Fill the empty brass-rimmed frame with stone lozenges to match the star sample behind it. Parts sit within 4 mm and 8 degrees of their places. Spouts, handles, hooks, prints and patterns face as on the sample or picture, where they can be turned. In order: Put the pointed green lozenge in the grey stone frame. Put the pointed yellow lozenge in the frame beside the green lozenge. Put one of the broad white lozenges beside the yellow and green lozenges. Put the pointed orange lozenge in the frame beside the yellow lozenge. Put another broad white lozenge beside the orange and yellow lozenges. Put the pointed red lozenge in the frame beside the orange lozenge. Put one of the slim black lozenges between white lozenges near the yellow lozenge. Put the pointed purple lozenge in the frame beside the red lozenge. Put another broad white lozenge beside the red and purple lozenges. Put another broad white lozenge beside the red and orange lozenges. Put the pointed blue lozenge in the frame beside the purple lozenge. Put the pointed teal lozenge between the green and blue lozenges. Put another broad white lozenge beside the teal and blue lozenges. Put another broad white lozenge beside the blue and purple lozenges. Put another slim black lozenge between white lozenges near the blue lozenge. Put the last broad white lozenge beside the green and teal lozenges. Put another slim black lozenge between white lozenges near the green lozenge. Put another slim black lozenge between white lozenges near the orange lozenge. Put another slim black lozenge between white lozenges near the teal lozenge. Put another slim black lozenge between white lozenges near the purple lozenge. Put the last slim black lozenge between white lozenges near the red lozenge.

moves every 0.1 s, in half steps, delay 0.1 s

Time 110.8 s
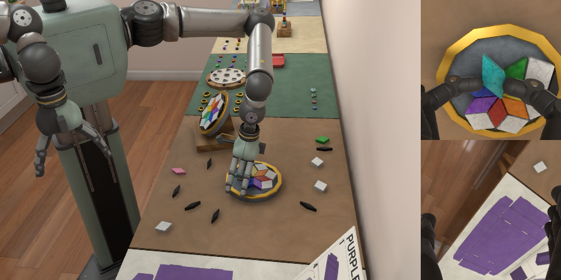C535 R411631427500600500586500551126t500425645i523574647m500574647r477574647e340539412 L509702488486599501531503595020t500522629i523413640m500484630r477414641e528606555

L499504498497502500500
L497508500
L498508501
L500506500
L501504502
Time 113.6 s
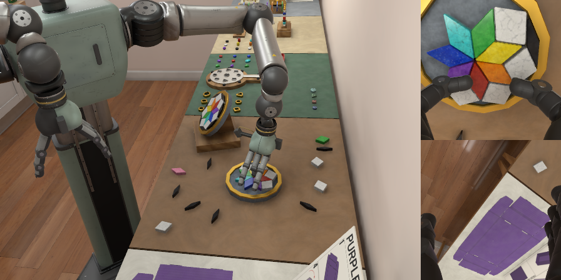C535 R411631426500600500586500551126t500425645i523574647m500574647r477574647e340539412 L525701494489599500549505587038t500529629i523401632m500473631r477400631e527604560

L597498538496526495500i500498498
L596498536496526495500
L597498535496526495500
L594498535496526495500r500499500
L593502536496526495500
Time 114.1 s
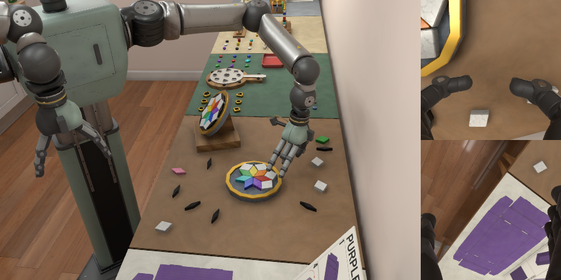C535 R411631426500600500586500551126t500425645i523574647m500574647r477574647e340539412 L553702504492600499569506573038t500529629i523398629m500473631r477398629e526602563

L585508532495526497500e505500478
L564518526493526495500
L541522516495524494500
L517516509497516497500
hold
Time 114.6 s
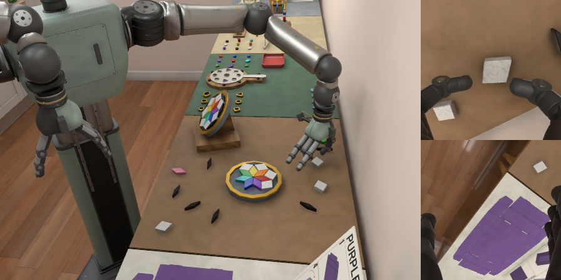C535 R411631426500600500586500551126t500425645i523574647m500574647r477574647e340539412 L571706510494600496583507555038t500529629i523398629m500473631r477397629e527603560

hold
hold
L498508501502500499500t500498500m500502500
L498520501502502499500i500501501m500503499
L497524500t500497499i500504503m500505498r500503503
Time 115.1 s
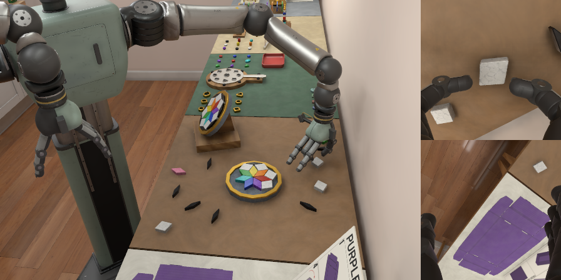C535 R411631426500600500586500551126t500425645i523574647m500574647r477574647e340539412 L571708510494600496584507553037t500528629i523398629m500474631r477397629e527603559

L497518500500502500500t500500499i500499500m500501500r500500499
L497510500t500498499i500501501m500503499r500501501
L497502500t500500501i500498498m500499501r500498498
Lt500500501
Lt500499501m500501501
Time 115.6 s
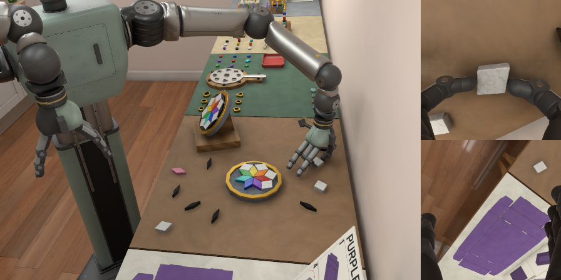C535 R411631426500600500586500551126t500425645i523574647m500574647r477574647e340539412 L571712510494600497585507552032t500527629i523399630m500477630r477398629e527605557

L498498501t500495500m500505500
Lm500505500
Lt500495500m500505500
Lt500500499m500502499r500498498
Lt500499499i500502502m500504498r500501500
L496494501i500504503r500503502
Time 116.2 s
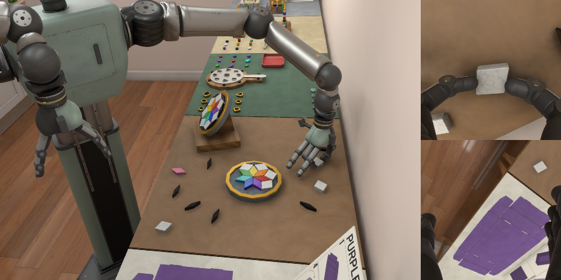C535 R411631426500600500586500551126t500425645i523574647m500574647r477574647e340539412 L572712510494600497585507552027t500524629i523398629m500479631r477400632e527605557

L494476499500494500500t500497498i500505504m500505498r500503502
L490454498499488498500t500497499i500505504m500504499r500501501
L467440488500482497500i500504503r500499500
L440438476502478499500i500504503
L417458467502476499500t500497499i500504503m500504499
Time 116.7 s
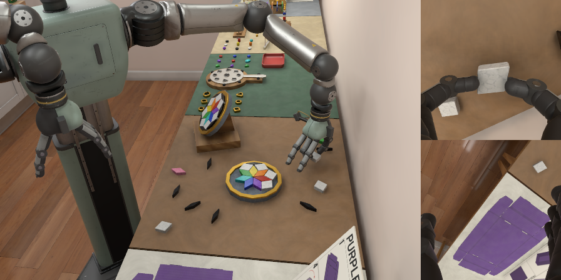C535 R411631426499600500586500551126t500425645i523574647m500574647r477574647e340539412 L567702508496600496579506561026t500524629i523404634m500480630r477407637e526602562

L402482461502476499500r500502501
L397496457502476499500i500503503r500503502
L399498458502476499500t500496499i500504503m500505498r500504502
L397498457503476500500i500505503r500504502
L398498459503476500500i500506504r500504502
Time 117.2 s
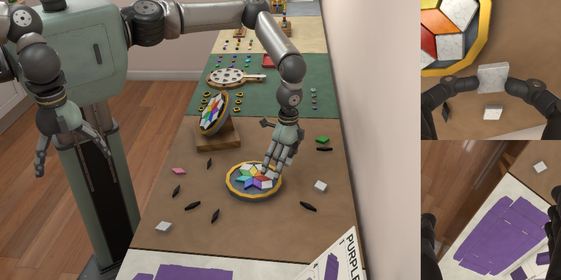C535 R411631426500600500586500551126t500425645i523574647m500574647r477574647e340539412 L541698497499600497563503577026t500524629i523409638m500480631r477410639e525601565

L398498459502476499500e510506461
L398500459502476499500e511508456
L401502459500476500500e508520450
L406506463501474502500e507526441
L427514469503474500500e505522439
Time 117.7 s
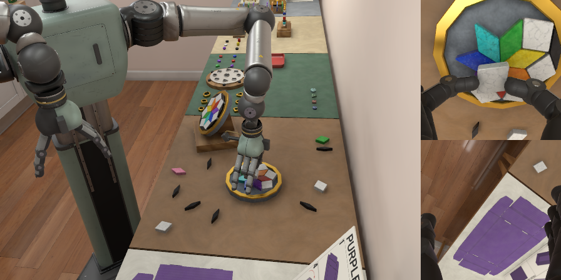C535 R411631426500600500586500551126t500425645i523574647m500574647r477574647e340539412 L514699486500600499545501590026t500524630i523414641m500480631r477413640e528604555

L450518479503478500500e504514453
L473512491501486502500
hold
hold
hold
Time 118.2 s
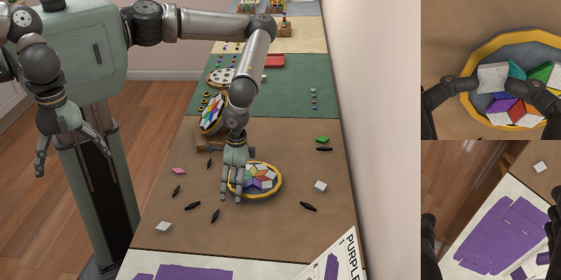C535 R411631426500600500586500551126t500425645i523574647m500574647r477574647e340539412 L505702482500600500532500595026t500524630i523414641m500480631r477413640e528607546

hold
hold
L499498498
hold
L498498501499500498500
L498498501
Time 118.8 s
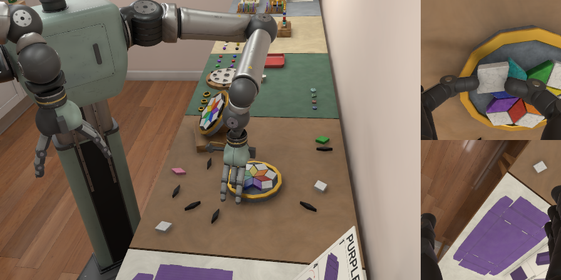C535 R411631426500600500586500551126t500425645i523574647m500574647r477574647e340539412 L505702482499600500532500595026t500524630i523414641m500480631r477413640e528607546

hold
hold
L496498501
L493496501502504499500
L493498501e503492488
L494500499e504488492
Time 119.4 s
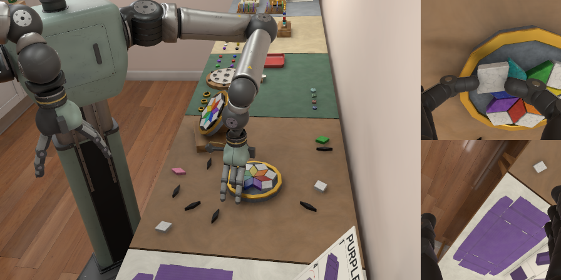C535 R411631426500600500586500551126t500425645i523574647m500574647r477574647e340539412 L505702482500600500533500594026t500524630i523414641m500480631r477413640e528607546

L496502501e501494492
L497506503
L498508501
L500506503
L501504502
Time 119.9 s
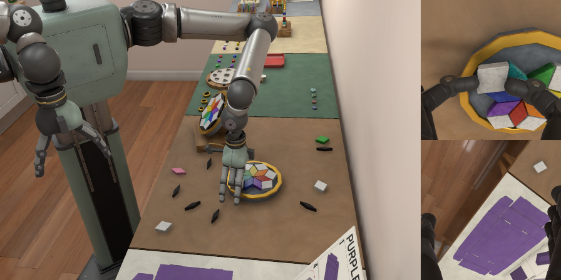C535 R411631426500600500586500551126t500425645i523574647m500574647r477574647e340539412 L505704482500600500534499594026t500524630i523414641m500480631r477413640e529606545

hold
L498504501
L496504501
L496502501
hold
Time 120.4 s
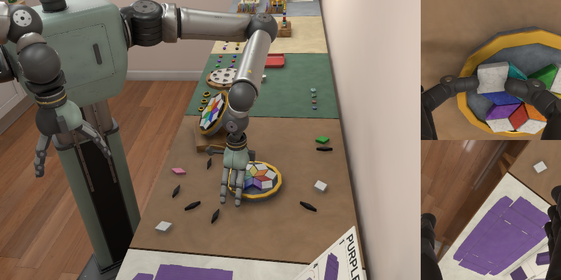C535 R411631426500600500586500551126t500425645i523574647m500574647r477574647e340539412 L505705482500600500534499594026t500524630i523414641m500480631r477413640e529607545

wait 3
L496498501
hold
hold
Lt500498499m500503499
Lt500501500m500501500
Lm500499500
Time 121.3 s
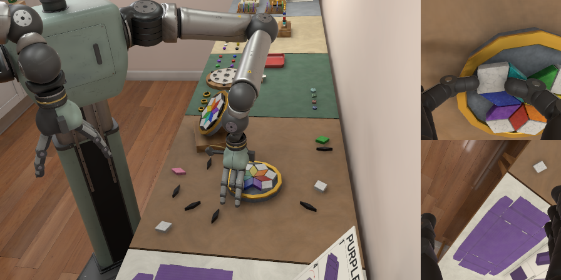C535 R411631426500600500586500551126t500425645i523574647m500574647r477574647e340539412 L505706482500600500534499594026t500524630i523414641m500480631r477413640e529607545

Lt500501500
Lt500502500i500497498m500497500r500497498
Li500491494m500496500r500491494
Li500488491r500489492
Li500488491r500489492
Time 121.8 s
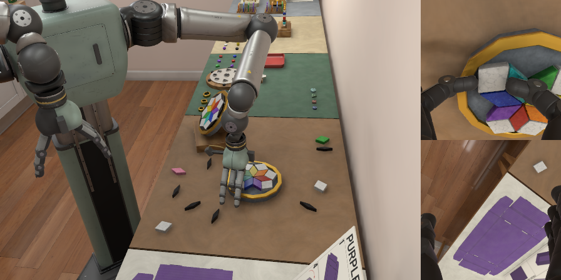C535 R411631426500600500586500551126t500425645i523574647m500574647r477574647e340539412 L505706482500600500534499594029t500525630i523411639m500478631r477410638e529607544

hold
Li500495496r500496497
L498494501i500497498r500498498
L498486501r500498499
L489480496t500502500m500497500
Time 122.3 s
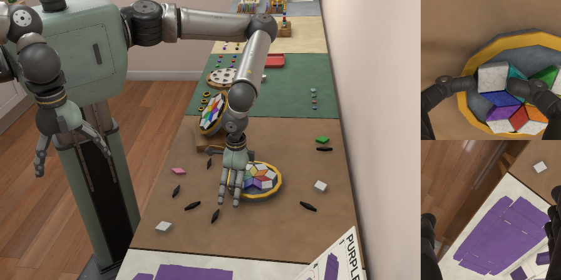C535 R411631426500600500586500551126t500425645i523574647m500574647r477574647e340539412 L505705482500600500534499594032t500526630i523398630m500476631r477399630e529607545

L473478486498500501500t500503499
L451484470e502496455
L428490455497502500500e501490425
L413494446497502500500t500501500e495488401
L408498443e491484392
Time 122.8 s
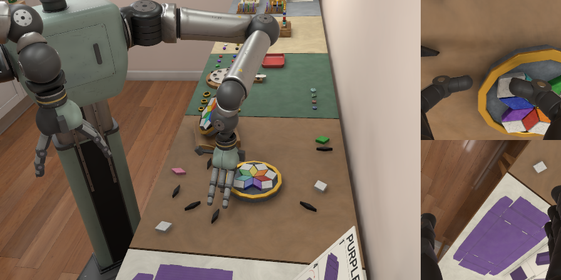C535 R411631427500600500586500551126t500425645i523574647m500574647r477574647e340539412 L495701476500600499534501594038t500529629i523398629m500473631r477397629e529605536

L408498443498500501500e480490388
L405498443497500503500e472492392
L407498444497502503500e462492392
L408498446e456500397
L409502444496500501500e451510406
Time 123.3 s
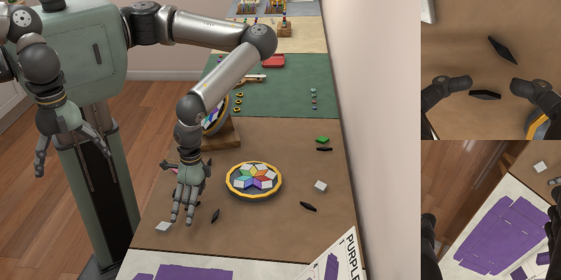C535 R411631426500600500586500551126t500425645i523574647m500574647r477574647e340539412 L471701460499600497535503594038t500529629i523398629m500473631r477397629e522602506

L412506448e448516416
L425512455497500503500e451518432
L447522468497502503500
L469520484
L489510496
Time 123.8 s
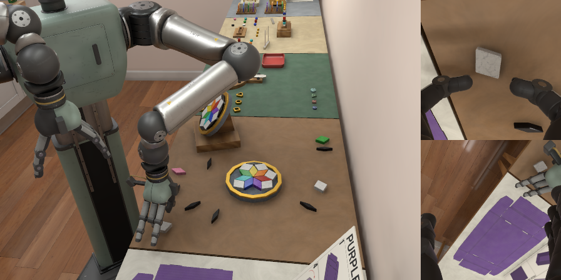C535 R411631426500600500586500551126t500425645i523574647m500574647r477574647e340539412 L450705446498600495535506593038t500529629i523398629m500473631r477397629e510606485

hold
hold
hold
L498498501
hold
hold
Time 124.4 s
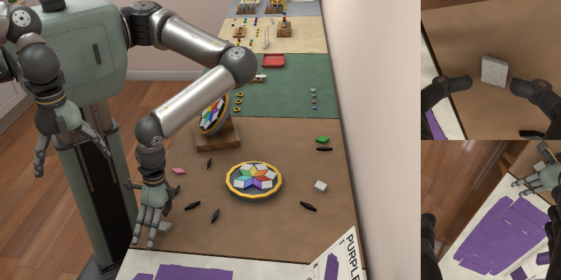C535 R411631426500600500586500551126t500425645i523574647m500574647r477574647e340539412 L449706446498600494536506593038t500529629i523398629m500473631r477397629e508607484

L501498502
hold
hold
hold
L503512503t500498500m500502499
L504524502t500496499i500502502m500505498r500503502
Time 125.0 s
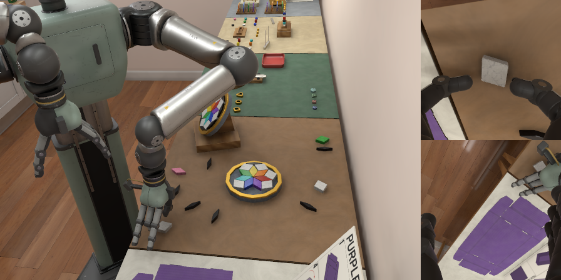C535 R411631426500600500586500551126t500425645i523574647m500574647r477574647e340539412 L449706446498600494536506593038t500529629i523398629m500473631r477397629e509607484

L504526502t500499500i500500499m500501499r500500499
L503520503t500497499i500501501m500504499r500502502
L501512504t500500501i500498498m500499501r500498498
L500506503
L498502501
